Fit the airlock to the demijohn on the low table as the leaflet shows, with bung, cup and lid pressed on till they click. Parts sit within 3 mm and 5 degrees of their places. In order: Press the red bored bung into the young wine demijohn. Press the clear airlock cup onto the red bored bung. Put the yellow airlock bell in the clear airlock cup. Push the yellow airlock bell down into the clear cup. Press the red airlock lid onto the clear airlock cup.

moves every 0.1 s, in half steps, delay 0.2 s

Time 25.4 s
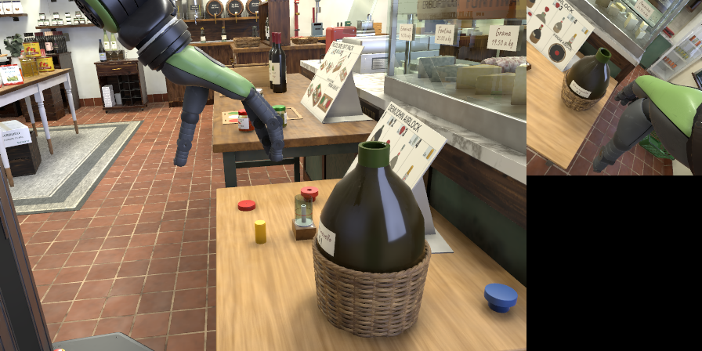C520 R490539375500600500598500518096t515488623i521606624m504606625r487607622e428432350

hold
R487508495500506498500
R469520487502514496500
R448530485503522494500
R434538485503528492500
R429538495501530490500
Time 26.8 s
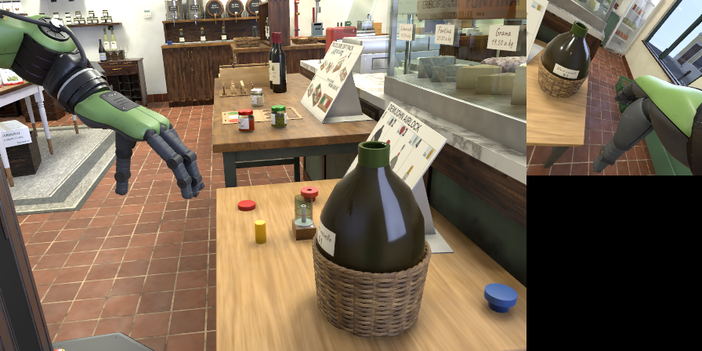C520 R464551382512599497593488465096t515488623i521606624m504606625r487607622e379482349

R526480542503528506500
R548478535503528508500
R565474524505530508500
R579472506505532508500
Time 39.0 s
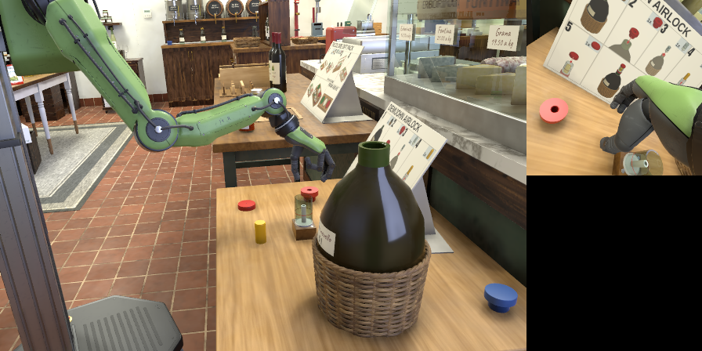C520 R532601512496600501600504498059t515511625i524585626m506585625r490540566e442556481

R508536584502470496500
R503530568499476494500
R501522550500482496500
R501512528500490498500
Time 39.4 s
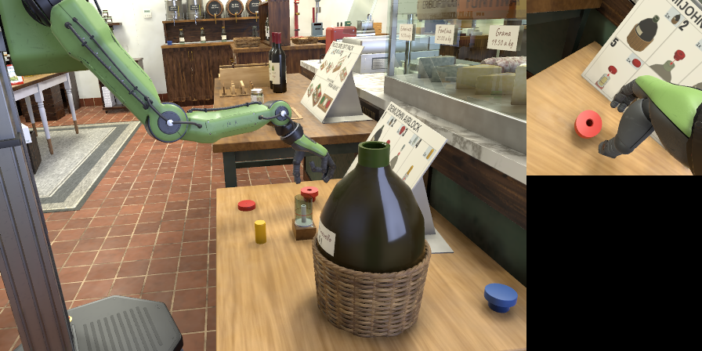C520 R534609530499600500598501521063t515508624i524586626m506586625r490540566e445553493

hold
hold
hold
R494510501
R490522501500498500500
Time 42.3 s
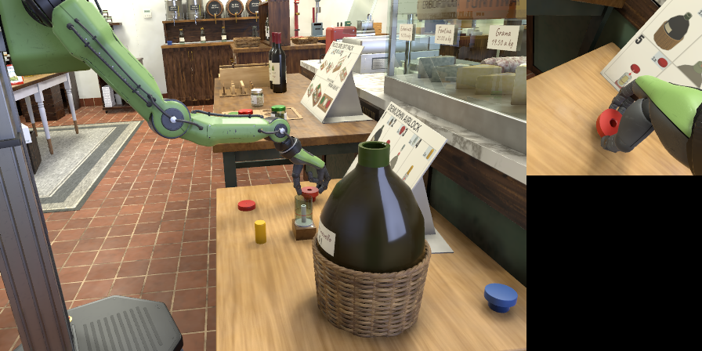C520 R533618533500600500597500526044t515517624i524575625m506576625r490540559e445553496

R507448465502514498500
R510438445504522500500r500501498
R513432428504528500500
R512430420502530500500
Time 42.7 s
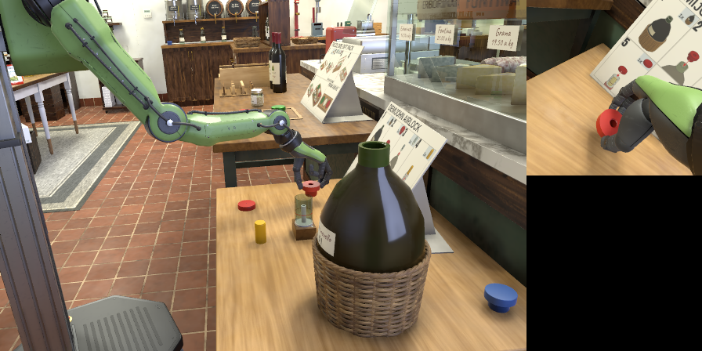C520 R534609526501600501599499516044t515517624i524575625m506576625r490541557e443555490

R512428418500532500500t501520496r500502499
R512428418500534502500
R512428416498534502500
R510428417496534502500
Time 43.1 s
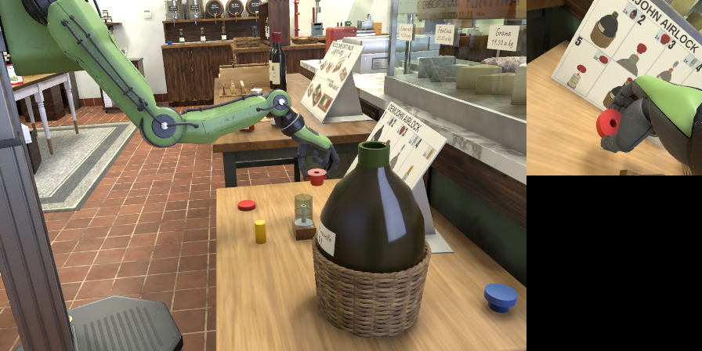C520 R537594509501600503600499493044t515517624i524575625m506576625r490543555e444554479

R510426417496534500500
R508426417496536500500
R508426417496536500500
R508428417496536500500
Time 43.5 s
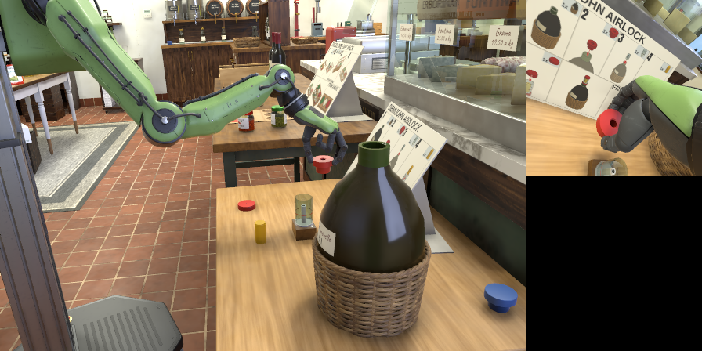C520 R538579492501600500595499469044t515517624i524575625m506576625r490544555e449550469

R508430417496536500500
R508430417496538498500
R508430417496538498500
R505432415496536498500
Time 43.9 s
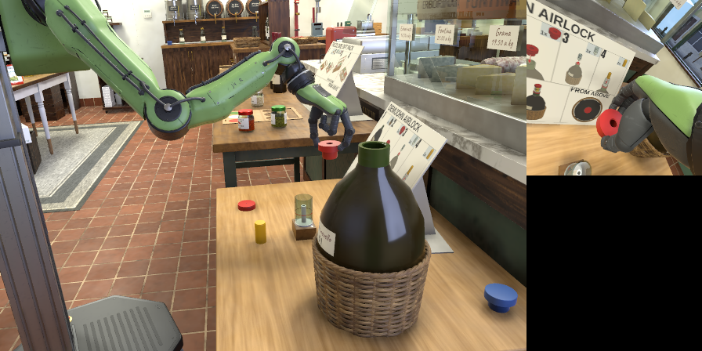C520 R540564475501600498583498445044t515517624i524575625m506576625r490544555e454542461

R505434413496536498500
R505434411498536498500
R505434411498536498500
R503436409498536498500
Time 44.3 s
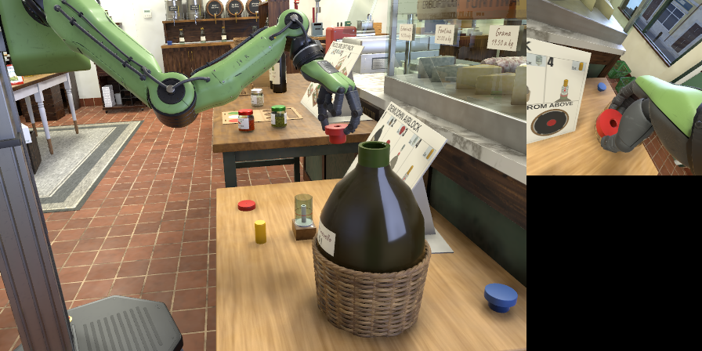C520 R541550457502600496566496425044t515517624i524575625m506576625r490544555e460533454

R502438405500536500500
R502444403500534500500
R502448401502532500500
R502456399502528500500
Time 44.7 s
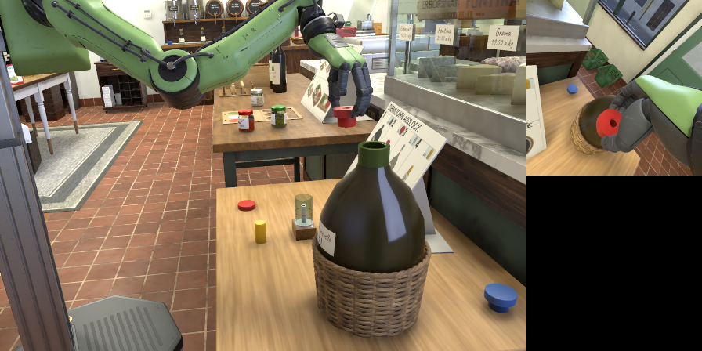C520 R542538438501600496544496411044t515517624i524575625m506576625r490544555e464522448

R504466399504524500500
R504478401504518500500
R503490413504512500500
R503500431502506500500
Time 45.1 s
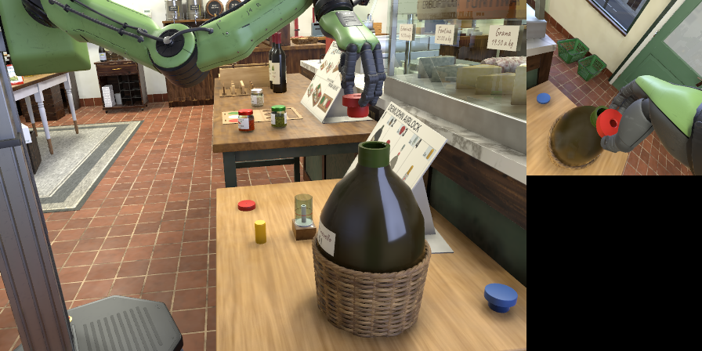C520 R543530417500600499528499404044t515517624i524575625m506576625r490544555e467511443

R504504457502502500500
R502504482500500500500
hold
hold
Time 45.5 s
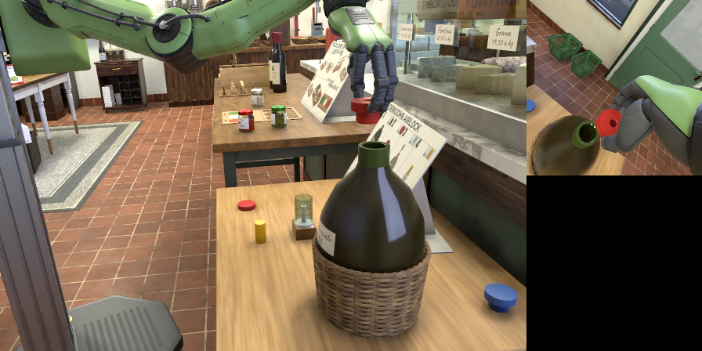C520 R543531407500600501525501403044t515517624i524575625m506576625r490544555e467507441

R500498502
hold
hold
R500498502
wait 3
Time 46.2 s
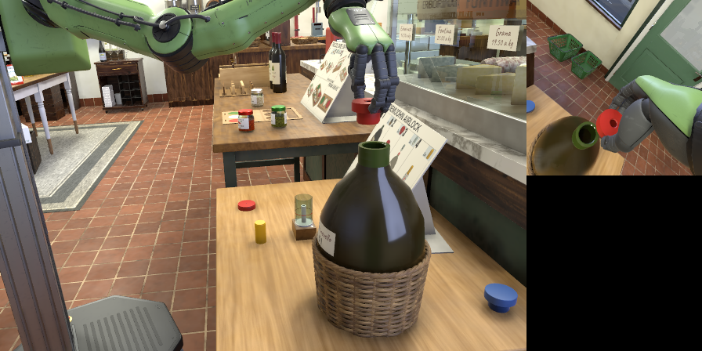C520 R543531407500600500525500403044t515517624i524575625m506576625r490544555e467507441

R507512505500496500500
R513524511500494502500
R515530513502492502500
R513528511502492502500
R511524509
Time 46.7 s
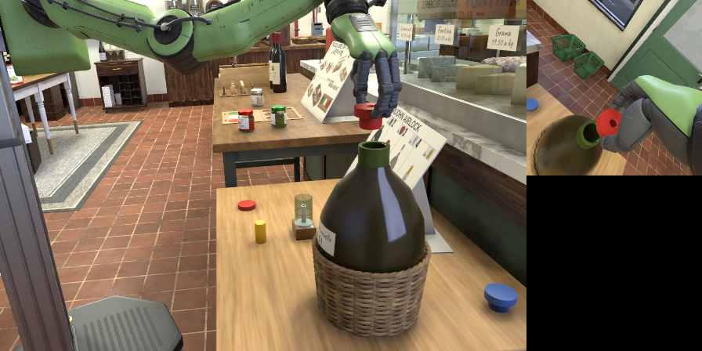C520 R545535409499600501529501404044t515517624i524575625m506576625r490544555e468508442

R507524505
R504522504
R500520502
R500518500500502500500
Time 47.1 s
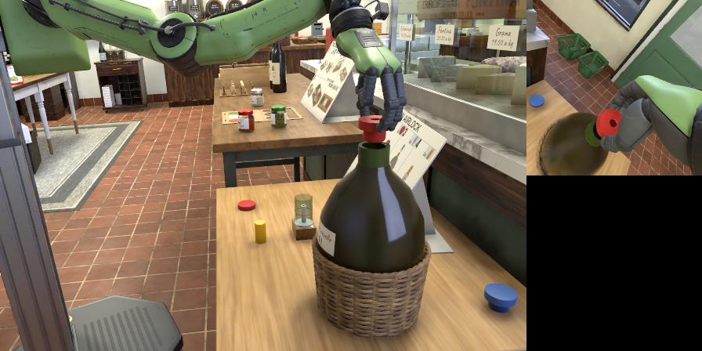C520 R547540410499600501531502405044t515517624i524575625m506576625r490544555e468509444

R500514500
R500508500
hold
hold
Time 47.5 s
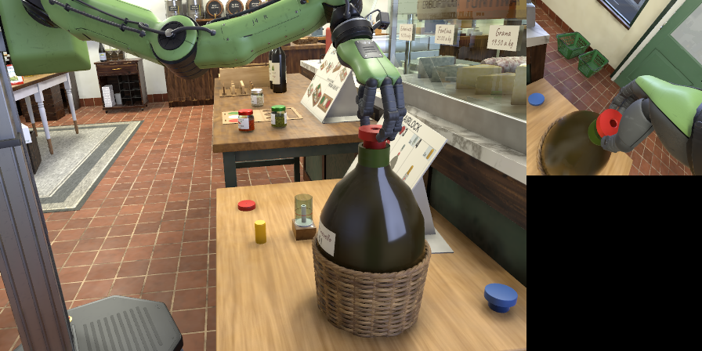C520 R547543410499600501530502405044t515517624i524575625m506576625r490544555e468510444

hold
R500506500t503531492i498485497m501485495r500499501
R500514502500502500500t505545483i497477494m500478491
R500522502m500477491
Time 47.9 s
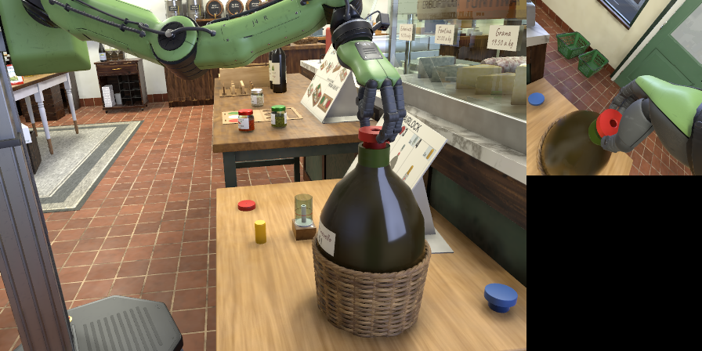C520 R547543410499600501530502405044t515517624i524575625m506576625r490543556e468510444

R502522500t505546482i497475493m499476491
R502520500
R504526500
R504532500500498502500
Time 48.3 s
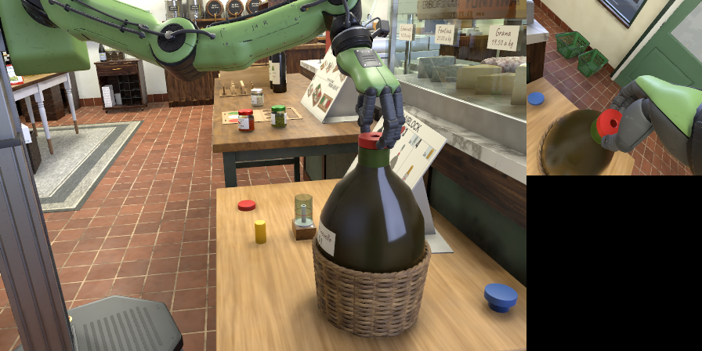C520 R547546410500600501529501404043t515518624i523575625m506575625r490543556e468511445

R504534500
R504534500
hold
hold
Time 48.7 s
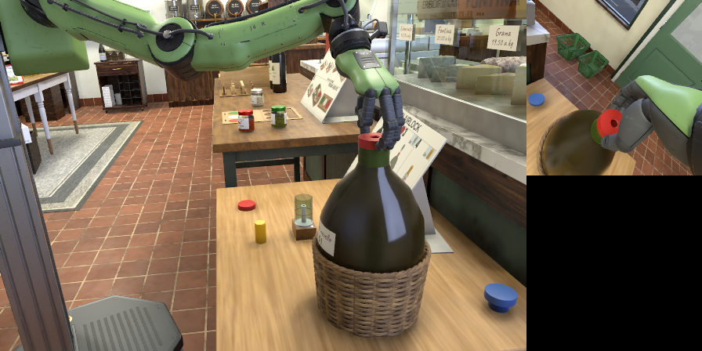C520 R547546410500600501530501405042t515517624i523574625m506575624r490543556e468512445

R504522500
R502514500
R502506500500502504500
R500500500
R500496502
R500494502
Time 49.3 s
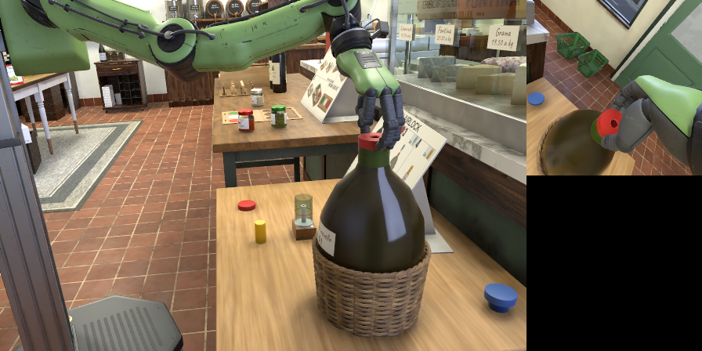C520 R547546410499600501529501404043t515517624i523574625m506575624r490543556e467511444

R500494502500500500500
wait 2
R498496502t502525494i500488498m500488497
R498498500t500501500i500500501m500499500
Rt500498500i500501500m500501500
R500500502t500498500i499502500m500502500
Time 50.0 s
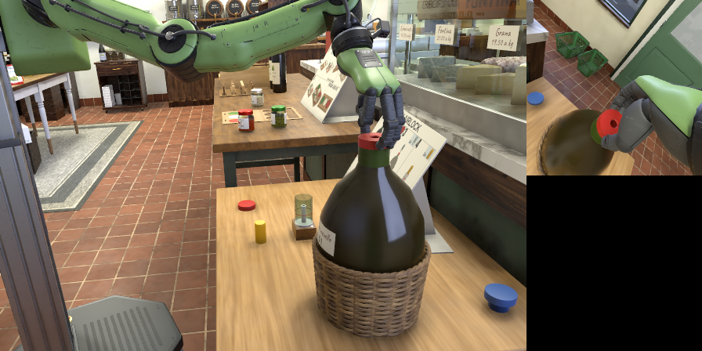C520 R547546410499600501529501404044t515516624i523575626m506576625r490543556e467512444

Rt500497499i499503499m500503499
Rt500492500i500508500m500508500r500499502
Rt500493500i501509500m500509500r500499505
Rt500497500i501505500m500505500r500498506
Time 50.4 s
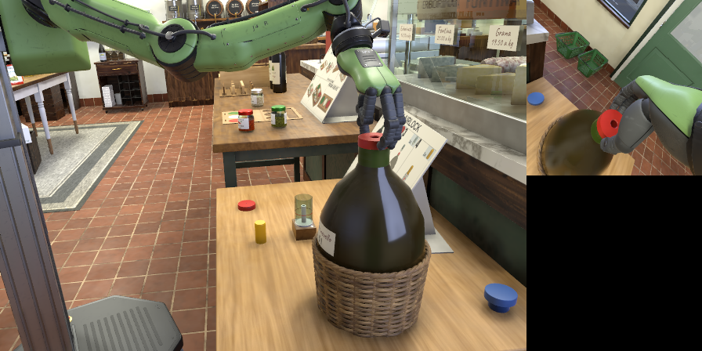C520 R547546410499600501529501404053t515512624i522579625m506580625r490542557e467511444

Rt500501500i501500500m501499500r500498506
Rr500499505
R498500498t500502500
hold
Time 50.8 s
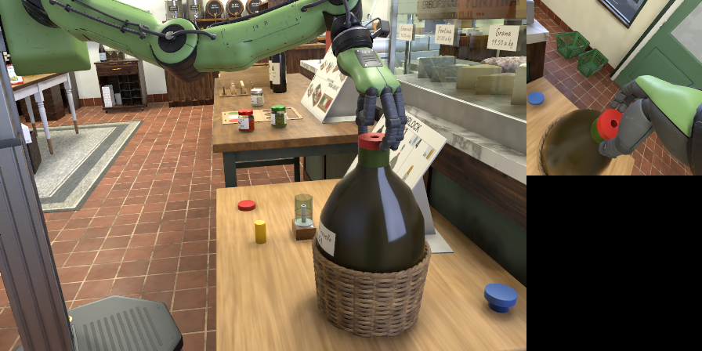C520 R547546410499600501529501404060t515509624i524584625m506584625r490540564e468511444

Rr500500501
R500500500
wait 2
R499478510
R496458522500498500500
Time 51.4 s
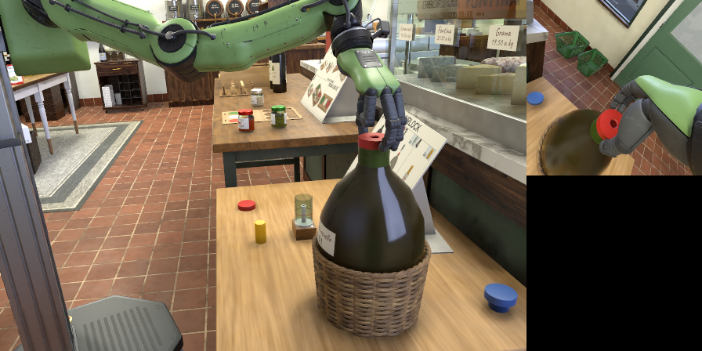C520 R547546410499600501529501404058t515510624i524583625m507583625r490540566e467511444

R489452551498498498500
R478466581496500498500
R470492600496498500500
R466516604496492500500
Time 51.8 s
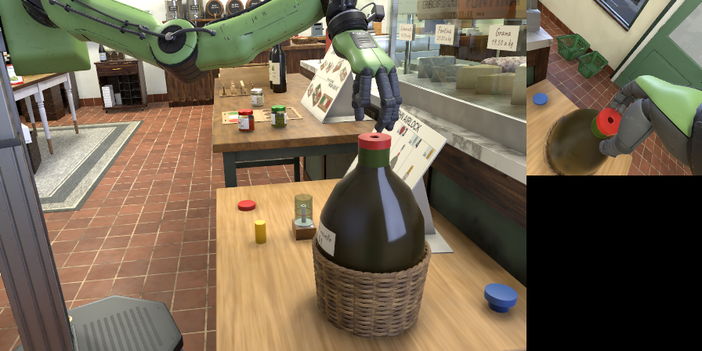C520 R545538419500600500530500405058t515510624i524583625m507583625r490540566e467514445

R468542600496486502500
R469560594496478502500
R473574587496472504500
R476580581498468504500
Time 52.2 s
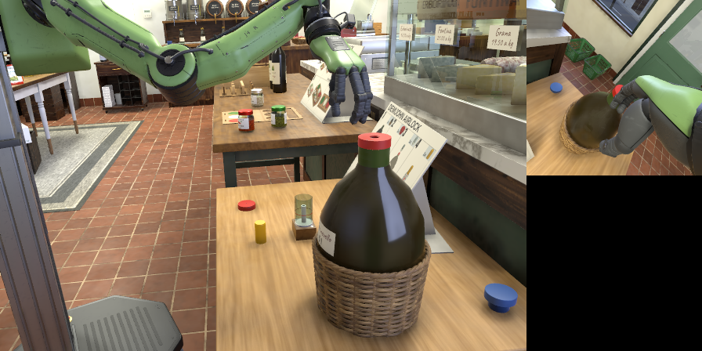C520 R538545439500600496539496408058t515510624i524583625m507583625r490540566e462526448

R480584576500466504500
R479586574500464504500
R475586575502462502500
R473584575504462502500
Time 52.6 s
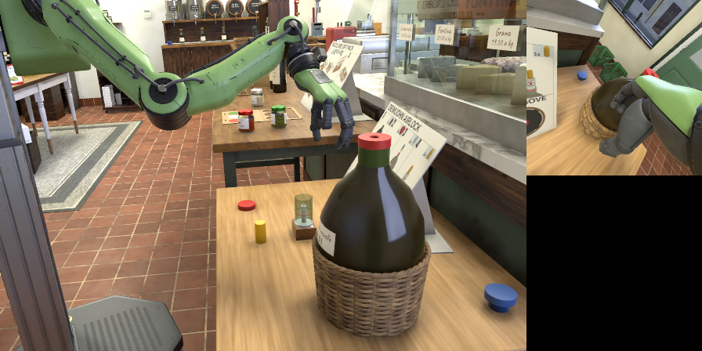C520 R534562455498600494560496420058t515510624i524583625m507583625r490540566e454538451

R469580575504462502500
R469580573506464501500
R471580567506464499500
R474578557506468497500
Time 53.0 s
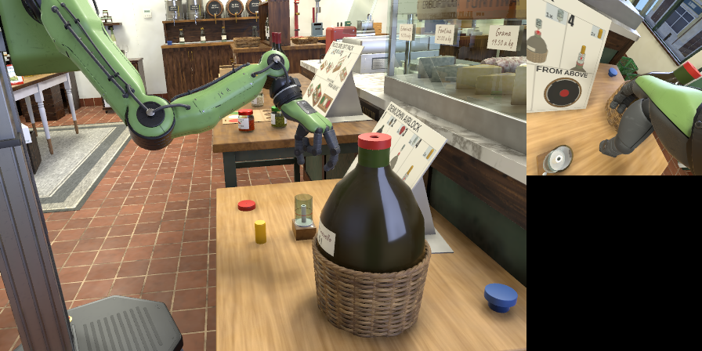C520 R528579470499600497579499439058t515510624i524583625m507583625r490540566e444548454

R480568540506476497500
R488556523504484500500
R497532510502490500500
hold
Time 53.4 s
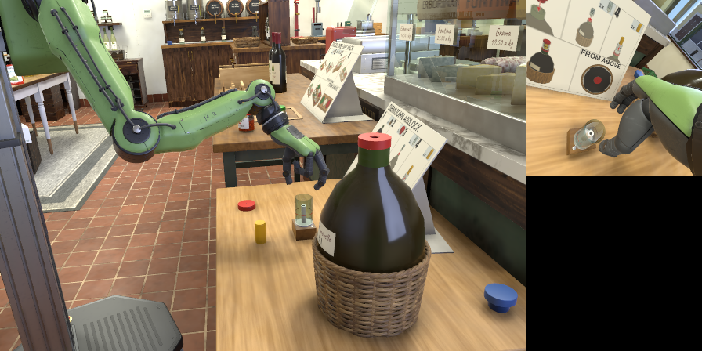C520 R524593479500600500589500455058t515510624i524583625m507583625r490540566e436554456

hold
R500500500
R500502502
R503512506500496500500
R505522512500490500500
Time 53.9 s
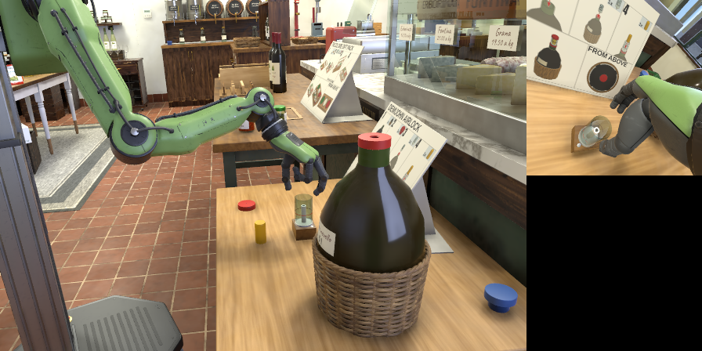C520 R524595479500600500590500457058t515510624i524583625m507583625r490540566e435555456

R503530510500488500500
R500534504500490500500
R498534500500492500500
R498532500500494500500
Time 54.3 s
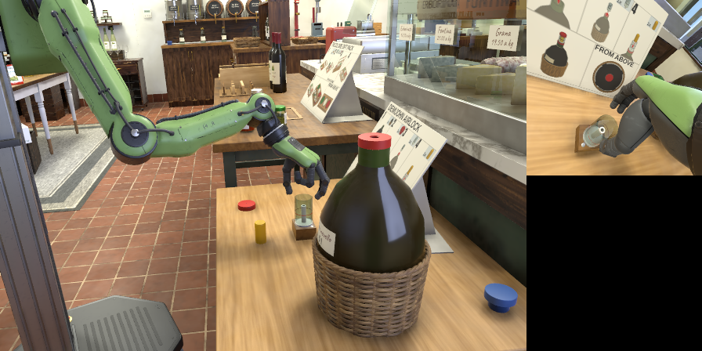C520 R524599481500600500593500462058t515510624i524583625m507583625r490540566e434556458

R500526500500496500500
R500522500500496500500
R500518500500496500500
R498514500
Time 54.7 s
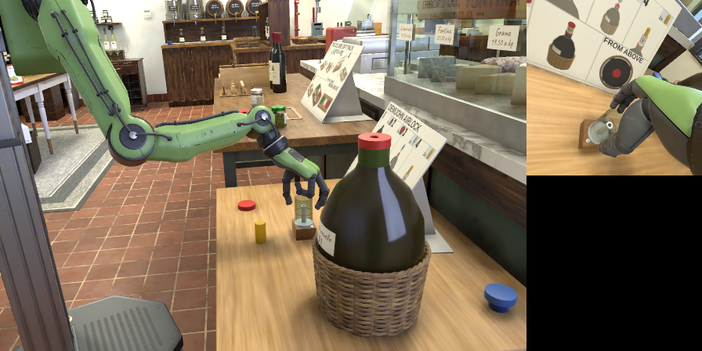C520 R524606481500600500594500466058t515510624i524583625m507583625r490540566e433556458

hold
R500502500
Rt500504500i500496500m500496500
Rt500512500i500488500m500488500
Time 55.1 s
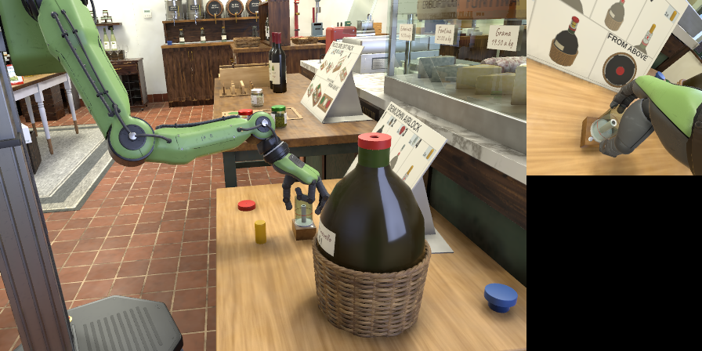C520 R524608481499600500595501468058t515510624i524583625m507583625r490540566e433557459

Rt500512500i500488500
Rt500511500i500488500m500488500
Rt500499500m500498500
Rt502516497i499492498m499493498r500500499
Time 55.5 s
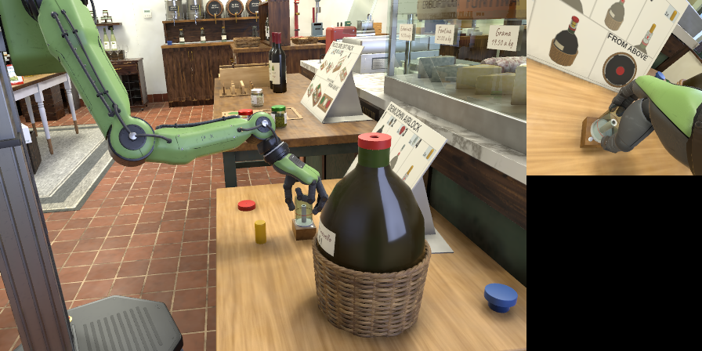C520 R524608481499600500595501468040t515519625i524573626m507573625r490540566e433557459

Rt504534489i498486495m499486494r500500497
Rt506547481i497480493m499481492
Rt505544482r500500497
Rt505545481i497476492m499478491r500500497
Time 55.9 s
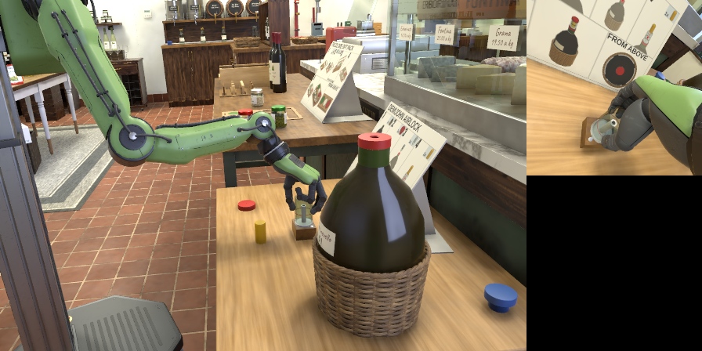C520 R524608481499600500595501468036t515520624i524571625m506571625r490540564e433557459

hold
Rt505544481r500500497
hold
R500496500r500501497
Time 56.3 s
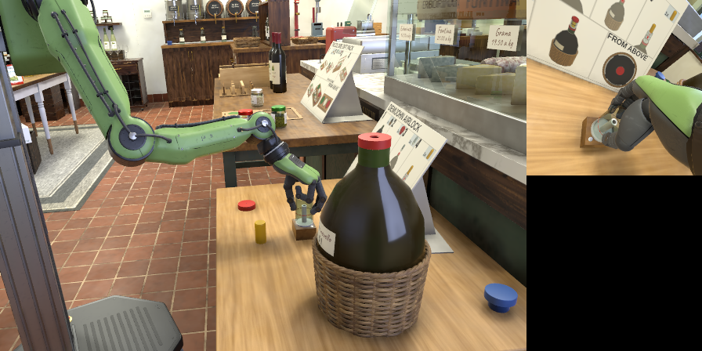C520 R524608481499600500595501468035t515521624i525571625m505571625r490540561e433557459

R500474500500504500500
R500448500500510500500
R504424496500516498500t505544481m501478491r500501498
R507408487498522500500
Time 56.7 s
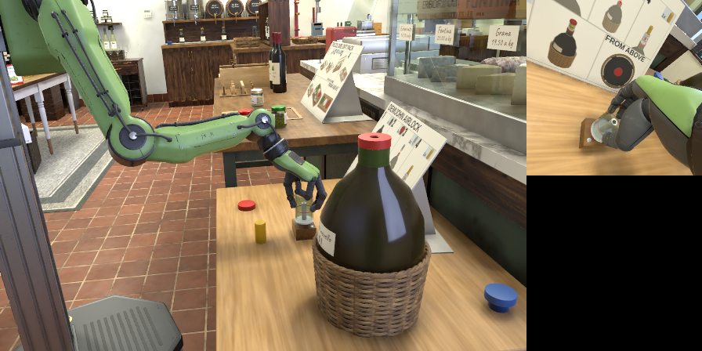C520 R524603481500600500593500464035t515521624i525571625m505571625r490541558e433556458

R513402473496526500500
R518404460494528501500
R525408449494530499500
R528410441494530499500
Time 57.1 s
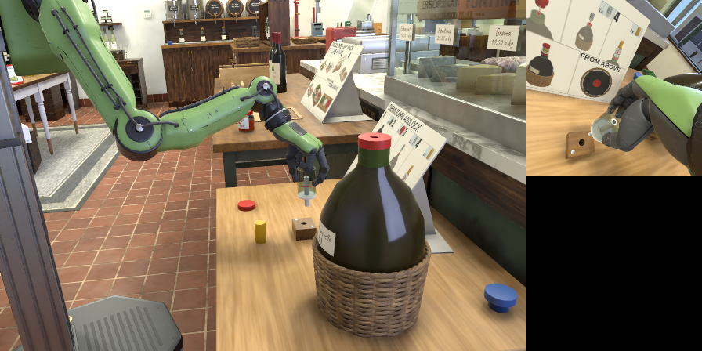C520 R527584476500600498586499449035t514521624i525571625m507572625r490542556e440551455

R530414437494530499500
R529416433494530499500
R529416431496530498500
R525416431498530498500
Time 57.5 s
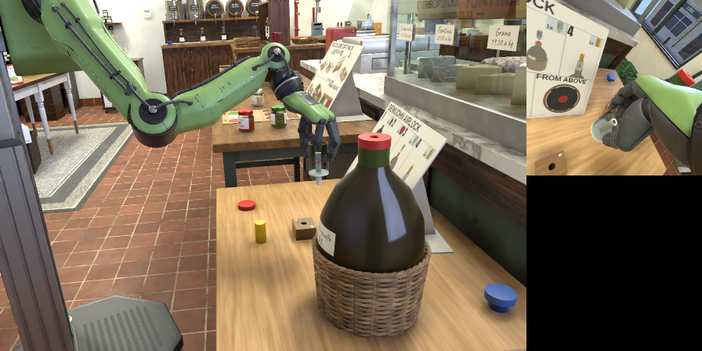C520 R533566463500600494573495431035t514521624i525571625m507572625r490542556e450542452

R523416431498530500500
R521416430500530500500
R517416428502530498500
R513414428504530498500
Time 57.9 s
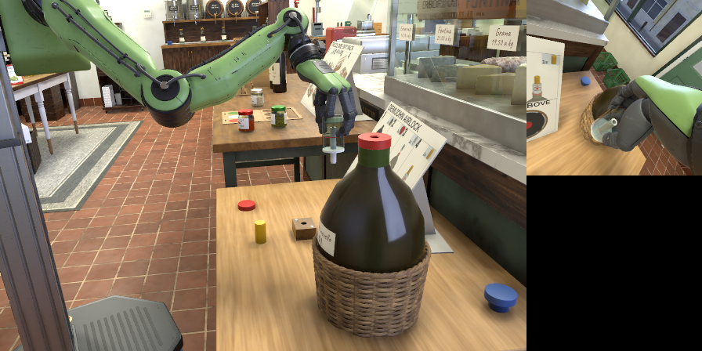C520 R538548449499600493556495417035t514521624i525571625m507572625r490542556e459531450

R511416427506528499500
R508416425508526499500
R506422421508522499500t507544481i496476492r500501500
R506432417508518499500
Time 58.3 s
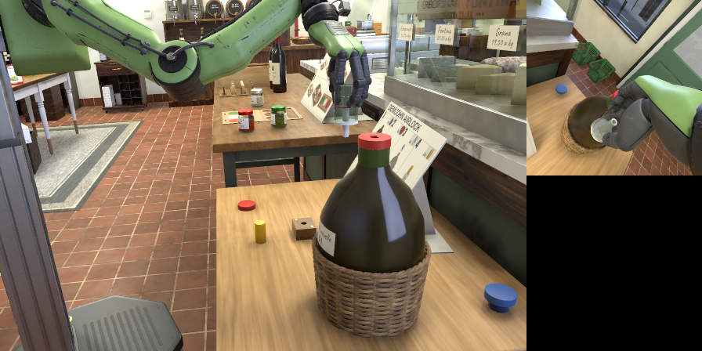C520 R540531434499600498538499407035t514521624i525571625m507572625r490542556e466517447

R507454411506510499500
R509476413500504498500
R506496425496502498500
R502506443494500499500
